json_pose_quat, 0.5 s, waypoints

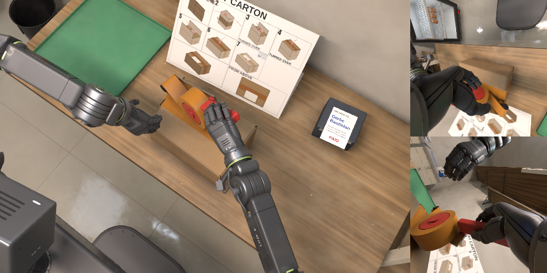R 539 -58 266, 68 51 -53, -3 74 67, 22, tips 13 32 104, 17 68 106, 3 65 105, -10 61 103, -24 65 91. L 440 100 265, 69 30 -65, 20 79 58, 43, tips 13 -12 104, 18 -67 105, 3 -67 105, -11 -67 102, -23 -69 92. Base. Camera 192 -275 1182, 29 21 -93, 59 -81 0
{"right": {"position": [0.539, -0.058, 0.266], "rotation": [0.346, 0.120, 0.866, 0.341], "gripper": 0.022, "thumb": [0.013, 0.032, 0.104], "index": [0.017, 0.068, 0.106], "middle": [0.003, 0.065, 0.105], "ring": [-0.010, 0.061, 0.103], "little": [-0.024, 0.065, 0.091]}, "left": {"position": [0.440, 0.100, 0.265], "rotation": [0.332, 0.210, 0.885, 0.250], "gripper": 0.043, "thumb": [0.013, -0.012, 0.104], "index": [0.018, -0.067, 0.105], "middle": [0.003, -0.067, 0.105], "ring": [-0.011, -0.067, 0.102], "little": [-0.023, -0.069, 0.092]}, "base": [0.000, 0.000, 0.000]}

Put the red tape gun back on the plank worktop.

{"right": {"position": [0.542, -0.057, 0.267], "rotation": [0.343, 0.120, 0.868, 0.338], "gripper": 0.002, "thumb": [0.016, 0.060, 0.090], "index": [0.017, 0.051, 0.102], "middle": [0.004, 0.056, 0.103], "ring": [-0.011, 0.057, 0.101], "little": [-0.023, 0.061, 0.091]}, "left": {"thumb": [0.013, -0.011, 0.105], "little": [-0.023, -0.068, 0.091]}, "base": [0.000, 0.000, -0.001]}
